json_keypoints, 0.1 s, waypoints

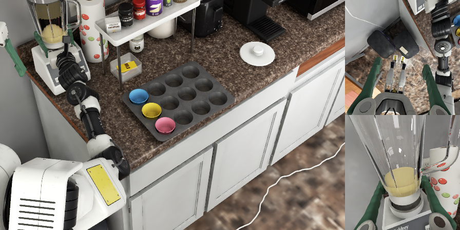R 877 -51 211, 87 49 0, 49 -87 0, 101. L 514 -8 379, 0 0 -100, 0 -100 0, 124. Camera -503 -587 1447, 65 4 -76, 10 -99 3
{"right": {"points": [772.7, -110.0, 211.1, 847.6, 1.6, 211.1, 907.0, -104.0, 210.5]}, "left": {"points": [514.4, -8.3, 499.3, 514.3, -80.4, 379.3, 514.3, 63.6, 379.2]}}

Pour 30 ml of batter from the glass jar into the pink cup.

{"right": {"points": [725.1, -137.5, 213.5, 802.6, -30.3, 213.6, 857.0, -127.6, 213.4]}, "left": {"points": [512.7, -8.3, 499.8, 512.7, -80.4, 379.8, 512.7, 63.6, 379.7]}}
